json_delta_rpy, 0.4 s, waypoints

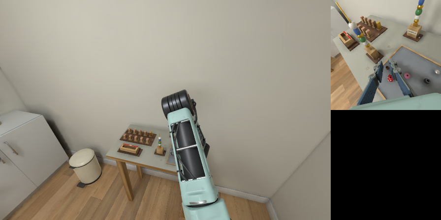R 572 -88 52, 65 33 -68, 45 -89 0, 22. Base. Camera 7 113 754, 83 -21 -52, -25 -97 0

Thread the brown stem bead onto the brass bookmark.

{"arm": {"position": {"x": 0.5, "y": 1.3, "z": -22.3}}, "base": {"forward": -0.1, "left": 0.0, "turn_left": 0.0}}
